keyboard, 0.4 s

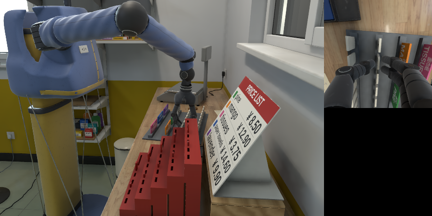R 109 508 1344, -6 100 1, -97 -6 23, 15, tips 0 -19 177, 15 19 178, -15 19 178. Base. Camera 586, 0 30 95, 100 1 0

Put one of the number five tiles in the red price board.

> f6 x14 thumb 0 6 0 index 0 -4 0 middle 0 -4 0
